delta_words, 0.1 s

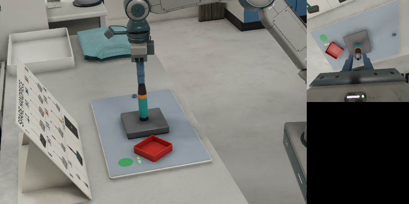R -72 662 1430, 0 100 0, -1 0 100, 30. Base. Camera 852, -2 47 88, 100 5 0

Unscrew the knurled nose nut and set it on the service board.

R right 1 cw 26 tipright 1 B500500500
